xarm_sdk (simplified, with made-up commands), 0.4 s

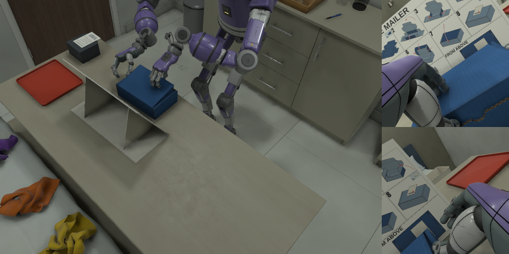R 628 -134 81, 69 58 -43, 65 -76 -1, 31, tips 16 24 125, 21 70 125, 5 69 125, -12 70 122. L 558 35 96, 21 0 -98, -98 -3 -21, 50, tips 15 -16 124, 21 -80 125, 4 -82 125, -12 -76 121. Base. Camera 1312 853 1121, -49 -41 -77, -66 75 3
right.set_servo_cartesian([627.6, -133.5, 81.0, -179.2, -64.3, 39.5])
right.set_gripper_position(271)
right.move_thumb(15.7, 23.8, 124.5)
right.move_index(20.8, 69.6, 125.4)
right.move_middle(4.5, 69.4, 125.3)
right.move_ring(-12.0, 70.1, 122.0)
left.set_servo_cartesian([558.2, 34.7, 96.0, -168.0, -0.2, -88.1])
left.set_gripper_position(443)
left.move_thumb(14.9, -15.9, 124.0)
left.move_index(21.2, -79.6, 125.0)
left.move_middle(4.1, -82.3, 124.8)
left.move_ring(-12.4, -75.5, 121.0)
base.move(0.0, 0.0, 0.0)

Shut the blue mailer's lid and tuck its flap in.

right.set_servo_cartesian([624.3, -155.1, 105.8, -179.8, -63.8, 40.2])
right.set_gripper_position(292)
right.move_thumb(6.9, 21.7, 123.3)
right.move_index(20.8, 69.7, 125.2)
right.move_middle(4.5, 68.6, 125.3)
right.move_ring(-12.0, 69.6, 121.5)
left.set_servo_cartesian([540.6, 33.5, 89.2, -179.8, -0.1, -88.1])
left.set_gripper_position(434)
left.move_thumb(15.5, -13.2, 124.0)
left.move_index(21.2, -80.8, 125.1)
left.move_middle(4.1, -80.0, 125.8)
left.move_ring(-12.4, -80.5, 121.0)
base.move(-0.1, 0.1, 0.0)
